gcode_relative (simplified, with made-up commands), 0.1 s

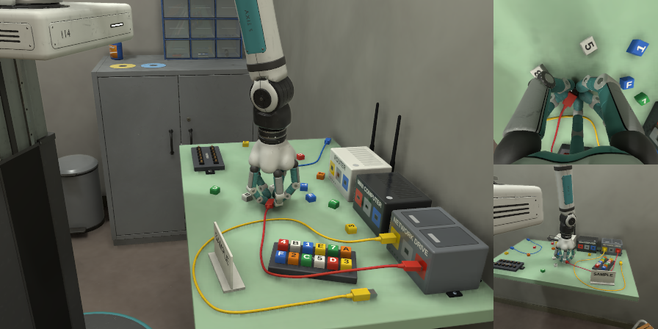R 521 126 18, 3 12 -99, 85 -52 -4, 16, tips 0 -17 143, 13 -4 141, 8 11 142, -6 17 144, -18 -10 144. Base. Camera 658 -753 472, -20 90 -39, 97 23 1

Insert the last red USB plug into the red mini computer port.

G91 G1 X-0.1 Y0.9 Z-0.3 A0.0 B0.0 C0.0 S12.8
M100 (thumb) 0.0 -2.1 0.5
M100 (index) 2.6 -1.2 1.0
M100 (middle) 1.5 1.4 1.1
M100 (ring) -0.3 2.6 0.5
M100 (little) -2.3 -0.9 0.8
